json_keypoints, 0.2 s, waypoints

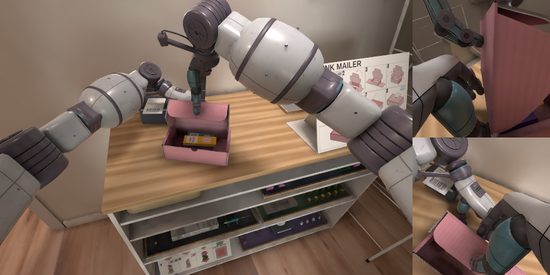R 767 74 174, -27 2 -96, 96 9 -26, 41, tips 22 27 153, 29 89 155, 6 89 154. L 837 83 42, -22 -35 -91, 0 93 -36, 60, tips 21 -18 153, 30 -98 155, 6 -98 154. Base. Head 4 41. Camera 228 6 512, 75 5 -66, 7 -100 0
{"right": {"points": [799.3, 70.9, 290.0, 738.0, 70.9, 182.4, 796.9, 76.2, 166.3], "thumb": [21.5, 26.9, 153.3], "index": [29.4, 88.5, 154.6], "middle": [5.9, 88.8, 154.4]}, "left": {"points": [864.4, 124.8, 150.9, 837.7, 119.7, 27.4, 837.3, 45.5, 56.3], "thumb": [21.4, -18.0, 153.1], "index": [29.9, -97.9, 154.8], "middle": [5.9, -98.1, 154.2]}, "base": [0.0, 0.0, 0.000], "head": [0.071, 0.715]}

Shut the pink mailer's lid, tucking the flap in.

{"right": {"points": [762.2, 73.9, 275.0, 718.3, 72.2, 159.3, 777.7, 77.2, 152.3], "thumb": [21.5, 27.9, 153.3], "index": [29.4, 89.0, 154.6], "middle": [5.9, 87.8, 154.4]}, "left": {"points": [864.7, 125.0, 150.4, 838.0, 120.3, 26.8, 837.6, 45.4, 55.9], "thumb": [21.5, -17.1, 153.2], "index": [30.0, -97.9, 154.9], "middle": [6.0, -98.0, 154.3]}, "base": [-0.1, -0.1, 0.000], "head": [0.073, 0.715]}
